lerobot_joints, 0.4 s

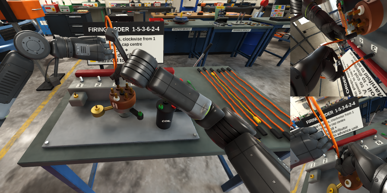R joints 85 5 -56 96 28 -85 114, 594 123 196, 30 74 -61, 91 -41 -5, 0, tips 18 41 106, 20 59 106, 7 45 63, -10 43 56, -22 42 51. L joints 82 42 -39 92 89 -55 -90, 661 160 258, 92 -20 -35, 21 98 0, 9, tips 18 -30 107, 18 -64 108, 6 -43 74, -9 -40 66, -21 -39 59. Torso joints 174. Base. Head 0 30. Camera 174 2 444, 76 0 -65, 0 -100 0
{"right_j1.pos": 84.8, "right_j2.pos": 5.5, "right_j3.pos": -56.1, "right_j4.pos": 96.4, "right_j5.pos": 28.4, "right_j6.pos": -84.6, "right_j7.pos": 114.0, "right_grip.pos": 0, "right_thumb_x.pos": 18.2, "right_thumb_y.pos": 41.5, "right_thumb_z.pos": 106.3, "right_index_x.pos": 20.1, "right_index_y.pos": 59.4, "right_index_z.pos": 106.3, "right_middle_x.pos": 6.5, "right_middle_y.pos": 44.8, "right_middle_z.pos": 62.8, "right_ring_x.pos": -10.2, "right_ring_y.pos": 43.1, "right_ring_z.pos": 55.7, "right_little_x.pos": -21.6, "right_little_y.pos": 41.9, "right_little_z.pos": 50.7, "left_j1.pos": 81.7, "left_j2.pos": 41.8, "left_j3.pos": -38.8, "left_j4.pos": 91.9, "left_j5.pos": 89.0, "left_j6.pos": -55.3, "left_j7.pos": -89.7, "left_grip.pos": 9, "left_thumb_x.pos": 17.7, "left_thumb_y.pos": -30.1, "left_thumb_z.pos": 106.8, "left_index_x.pos": 17.9, "left_index_y.pos": -64.2, "left_index_z.pos": 108.0, "left_middle_x.pos": 6.0, "left_middle_y.pos": -43.4, "left_middle_z.pos": 74.2, "left_ring_x.pos": -9.5, "left_ring_y.pos": -40.3, "left_ring_z.pos": 66.1, "left_little_x.pos": -20.9, "left_little_y.pos": -38.8, "left_little_z.pos": 59.3, "t1.pos": 174.4, "forward.pos": 0.0, "left.pos": 0.0, "turn_left.pos": 0.0, "pan.pos": -0.1, "tilt.pos": 30.0}

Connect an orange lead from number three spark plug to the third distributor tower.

{"right_j1.pos": 84.3, "right_j2.pos": 5.6, "right_j3.pos": -56.4, "right_j4.pos": 96.6, "right_j5.pos": 28.0, "right_j6.pos": -84.2, "right_j7.pos": 114.1, "right_grip.pos": 0, "right_thumb_x.pos": 19.7, "right_thumb_y.pos": 54.1, "right_thumb_z.pos": 97.8, "right_index_x.pos": 20.7, "right_index_y.pos": 49.4, "right_index_z.pos": 101.8, "right_middle_x.pos": 6.6, "right_middle_y.pos": 44.8, "right_middle_z.pos": 62.8, "right_ring_x.pos": -9.9, "right_ring_y.pos": 44.0, "right_ring_z.pos": 54.9, "right_little_x.pos": -21.1, "right_little_y.pos": 42.0, "right_little_z.pos": 50.6, "left_j1.pos": 81.7, "left_j2.pos": 41.9, "left_j3.pos": -38.7, "left_j4.pos": 91.9, "left_j5.pos": 89.1, "left_j6.pos": -55.2, "left_j7.pos": -89.7, "left_grip.pos": 9, "left_thumb_x.pos": 17.7, "left_thumb_y.pos": -30.0, "left_thumb_z.pos": 106.8, "left_index_x.pos": 17.8, "left_index_y.pos": -63.3, "left_index_z.pos": 107.3, "left_middle_x.pos": 5.7, "left_middle_y.pos": -43.6, "left_middle_z.pos": 73.8, "left_ring_x.pos": -9.5, "left_ring_y.pos": -40.7, "left_ring_z.pos": 65.4, "left_little_x.pos": -20.7, "left_little_y.pos": -38.8, "left_little_z.pos": 59.3, "t1.pos": 174.4, "forward.pos": 0.0, "left.pos": 0.1, "turn_left.pos": 0.0, "pan.pos": -0.2, "tilt.pos": 30.1}
